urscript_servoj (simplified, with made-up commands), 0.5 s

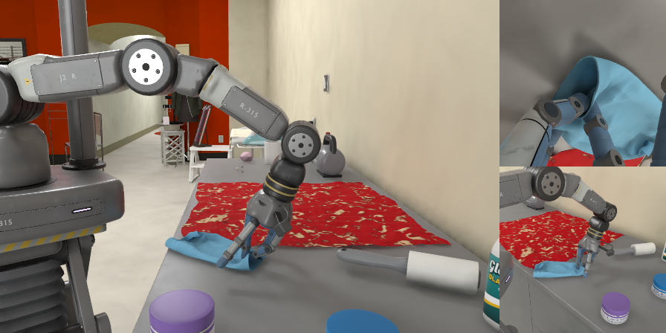R joints -48 74 49 4 79 -150, 299 334 17, -30 -23 -93, -90 -25 35, 0, tips 0 -3 123, 88 0 115, 0 6 128, -34 0 123. Torso joints 333. Camera 846 -82 316, -78 59 -19, 60 80 0
servoj([-0.8406, 1.2838, 0.8621, 0.0675, 1.3785, -2.6245])
rq_move(255)
set_thumb([0.000, -0.003, 0.123])
set_index([0.088, 0.000, 0.115])
set_middle([0.000, 0.006, 0.128])
set_ring([-0.034, 0.000, 0.123])
set_torso([0.333])

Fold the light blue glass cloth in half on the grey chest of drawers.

servoj([-0.7557, 1.1821, 1.0645, 0.2393, 1.2168, -2.8461])
rq_move(254)
set_thumb([0.000, 0.026, 0.100])
set_index([0.088, 0.000, 0.116])
set_middle([0.000, -0.040, 0.086])
